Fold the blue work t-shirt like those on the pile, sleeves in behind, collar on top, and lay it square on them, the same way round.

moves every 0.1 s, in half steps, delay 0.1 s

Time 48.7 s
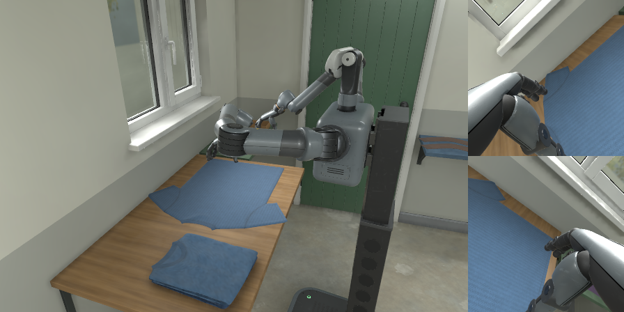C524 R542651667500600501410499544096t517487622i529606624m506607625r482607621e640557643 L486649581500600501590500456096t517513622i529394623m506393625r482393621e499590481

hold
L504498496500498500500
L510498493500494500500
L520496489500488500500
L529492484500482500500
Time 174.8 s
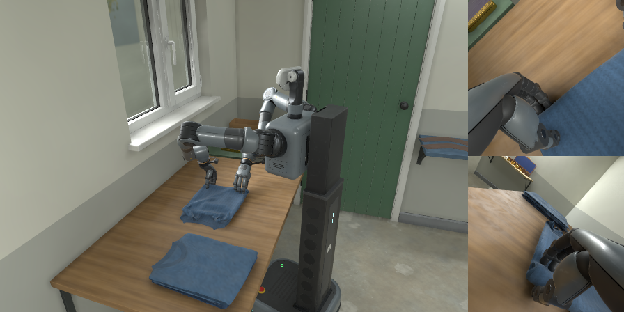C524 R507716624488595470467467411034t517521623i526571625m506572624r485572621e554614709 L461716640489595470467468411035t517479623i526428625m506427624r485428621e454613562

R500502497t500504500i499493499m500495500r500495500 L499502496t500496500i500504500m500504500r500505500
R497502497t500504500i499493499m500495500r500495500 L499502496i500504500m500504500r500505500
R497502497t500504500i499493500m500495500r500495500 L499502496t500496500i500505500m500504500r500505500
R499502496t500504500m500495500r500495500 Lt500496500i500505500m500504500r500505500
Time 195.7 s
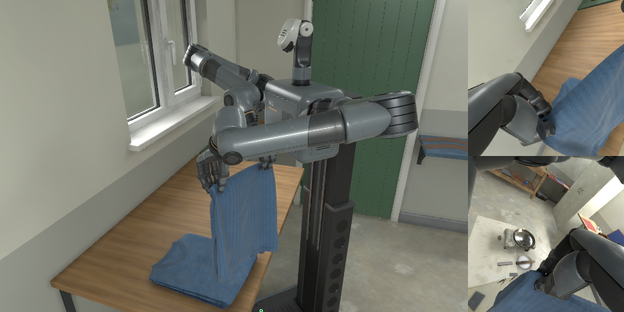C524 R525608476505600495563493423003t517531625i524550625m506551626r487547620e467539573 L487608445505600495563492423004t514467624i524447625m506447626r487450622e585551415

hold
hold
hold
hold
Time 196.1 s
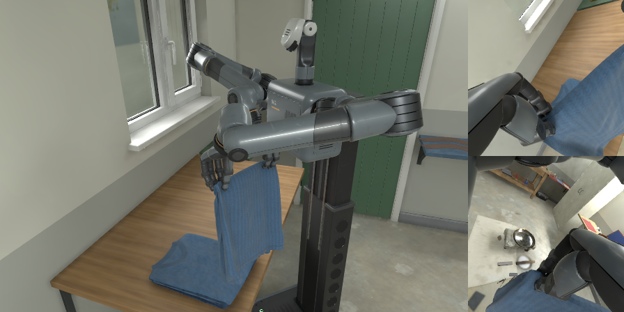C524 R527607477504600495563493423003t517531625i524550625m506551626r487547620e467539573 L490607446504600494563493423004t514467624i524447625m506447626r487450622e586551415

hold
hold
hold
hold
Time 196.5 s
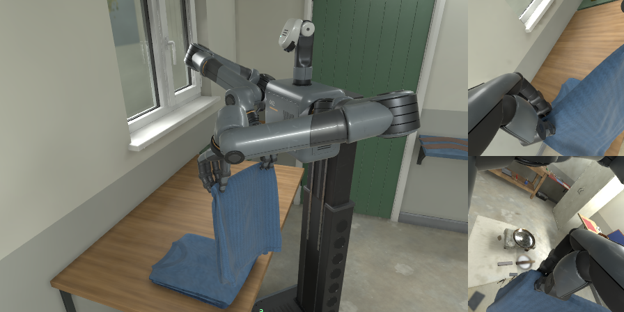C524 R526607477505600495563493423003t517531625i524550625m506551626r487547620e467539573 L489607445505600494563493423004t514467624i524447625m506447626r487450622e586551415

hold
hold
hold
hold
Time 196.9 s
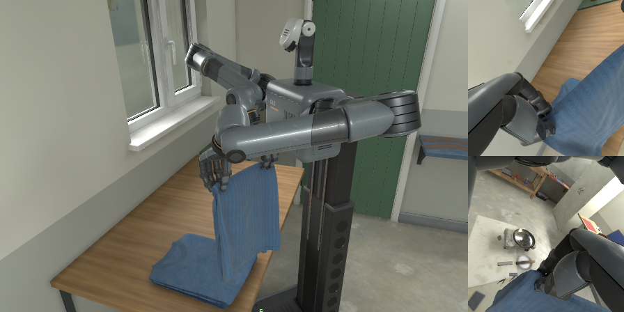C524 R526607477504600495563493423003t517531625i524550625m506551626r487547620e467539573 L489607445505600494563493423004t514467624i524447625m506447626r487450622e586551415

hold
hold
hold
hold
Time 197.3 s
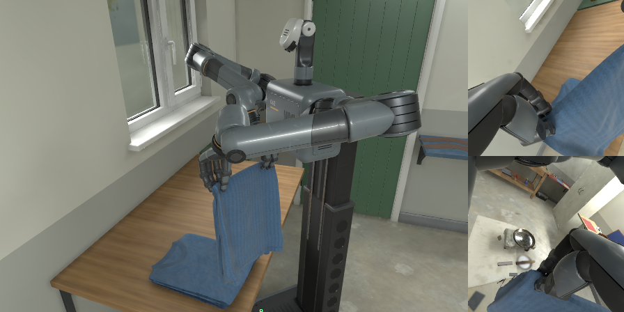C524 R527607477504600495563493423003t517531625i524550625m506551626r487547620e467539573 L489607446505600494563493423004t514467624i524447625m506447626r487450622e586551415

hold
hold
hold
hold
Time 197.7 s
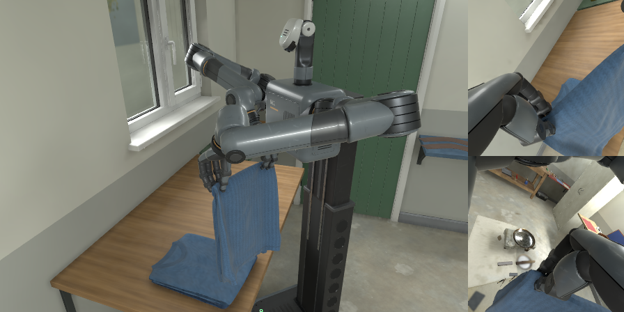C524 R526607477505600495563493423003t517531625i524550625m506551626r487547620e467539573 L489607445505600494563493423004t514467624i524447625m506447626r487450622e586551415

hold
hold
hold
hold
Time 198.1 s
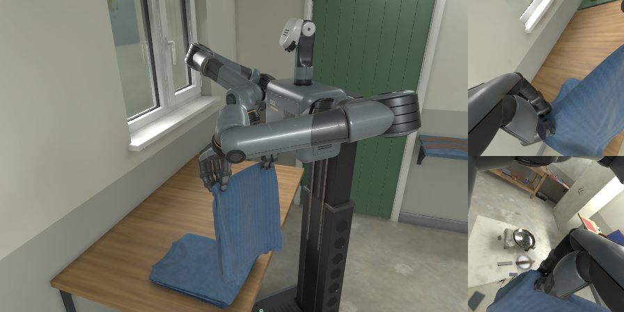C524 R526607477504600495563493423003t517531625i524550625m506551626r487547620e467539573 L489607445505600494563493423004t514467624i524447625m506447626r487450622e586551415

hold
hold
hold
hold
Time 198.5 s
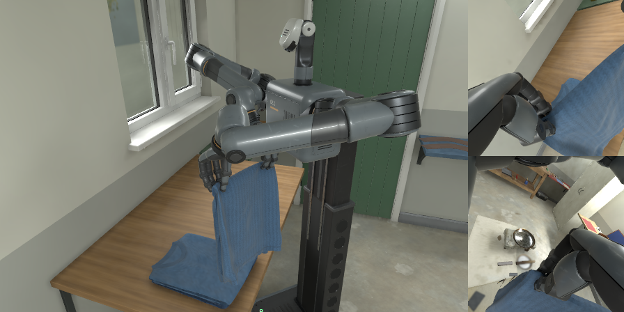C524 R526607477504600495563493423003t517531625i524550625m506551626r487547620e467539573 L489607446505600494563493423004t514467624i524447625m506447626r487450622e586551415

hold
R493500504 L494500503
R484500509500498500500 L487500507500498500500
R474500516500496500500 L478500512500496500500
R462500521500494500500 L468500516500494500500
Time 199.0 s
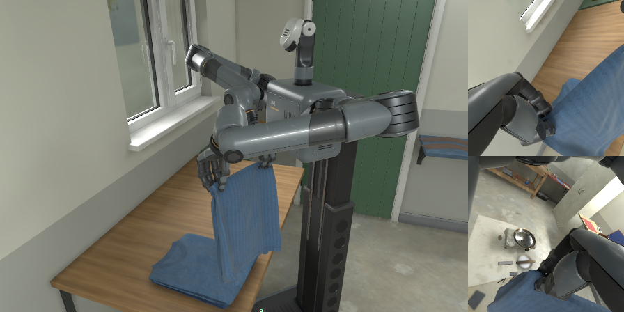C524 R524607478504600495564493424003t518531625i524550625m506551626r487547620e466540575 L488607446505600495564493424004t514467624i524447625m506447626r487450622e584551415

R451500526500494500500 L458500520500494500500
R444500530500492500500 L454500524499492501500
R442502532500492500500 L451500524499492501500
R442502532501492501500e494522544 L451500524500492500500
